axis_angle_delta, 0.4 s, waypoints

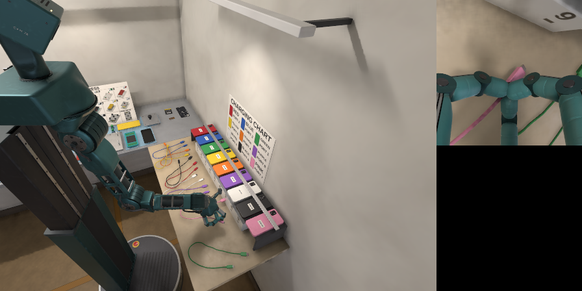R 501 11 47, 46 -13 -88, 16 -96 23, 0, tips 0 -10 136, 5 3 135, -9 5 137. Base. Camera 445 -524 1016, 5 74 -67, 100 -4 3

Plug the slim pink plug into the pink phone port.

position: 3.0 -3.8 2.4; rotation: -0.03 -0.09 1.00 14.2; gripper: 0.0; thumb: 0.0 1.2 -0.9; index: -1.3 -0.8 -1.2; middle: 1.6 -0.9 -1.4
base: 0.0 0.0 0.0
